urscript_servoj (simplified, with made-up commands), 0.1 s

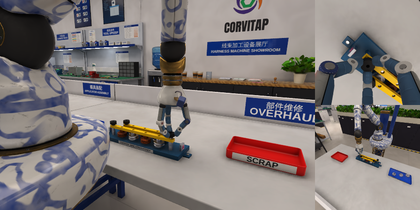R joints 59 40 48 127 -53 37 -74, 406 -112 898, 0 0 -100, -21 98 0, 19, tips 0 -17 146, 16 8 147, -15 9 146. Torso joints 590. Base. Camera -94 -361 1111, 84 50 -22, 52 -86 0
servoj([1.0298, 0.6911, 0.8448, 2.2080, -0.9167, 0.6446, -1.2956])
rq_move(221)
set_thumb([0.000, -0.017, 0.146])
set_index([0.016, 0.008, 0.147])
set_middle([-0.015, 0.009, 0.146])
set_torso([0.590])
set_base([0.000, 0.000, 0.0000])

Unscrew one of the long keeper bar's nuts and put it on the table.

servoj([1.1102, 0.7511, 0.9488, 2.2080, -1.0078, 0.7139, -1.7445])
rq_move(248)
set_thumb([0.000, -0.002, 0.139])
set_index([-0.005, -0.003, 0.134])
set_middle([0.005, -0.001, 0.135])
set_base([0.000, 0.000, -0.0001])
